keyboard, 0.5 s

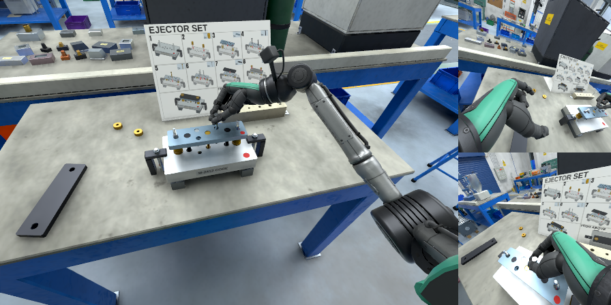R -26 328 424, -65 66 -38, -50 0 86, 0, tips 15 38 123, 17 50 125, 7 45 63, -10 43 56, -22 41 51. L -433 248 272, 79 54 28, 33 0 -94, 54, tips 15 0 124, 15 -93 126, 6 -44 74, -10 -40 66, -22 -39 60. Base. Head -15 39. Camera 479, 3 73 68, 100 -4 0

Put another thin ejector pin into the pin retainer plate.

R> f20 w1 thumb 0 -1 1 middle 0 0 3 ring 0 -2 3 little 0 -1 3
